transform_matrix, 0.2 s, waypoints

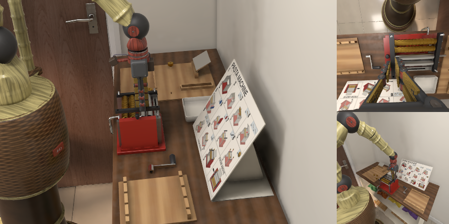R 481 133 175, -1 0 -100, -48 88 0, 13. Base. Camera 1177 -1131 1026, -37 77 -52, 91 40 -5
matrix: -0.878 -0.479 -0.006 0.481 -0.479 0.878 0.000 0.133 0.005 0.003 -1.000 0.175; gripper: 0.013
base: 0.000 0.000 0.000

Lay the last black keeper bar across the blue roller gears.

matrix: -0.878 -0.479 0.000 0.481 -0.479 0.878 0.004 0.132 -0.002 0.003 -1.000 0.169; gripper: 0.007
